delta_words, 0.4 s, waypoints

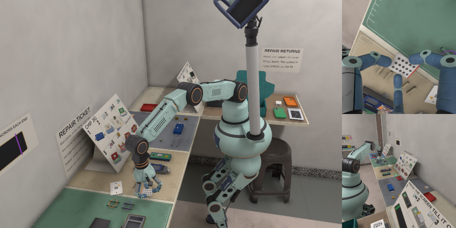R -125 853 920, 13 99 -1, -98 13 11, 38, tips 0 -24 131, 26 13 133, -26 13 132. Base. Camera 897, -1 45 89, 100 3 0

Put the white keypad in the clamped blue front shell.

R right 21 up 24 away 152 cw 5 close 15t500500499i494499498m505499498
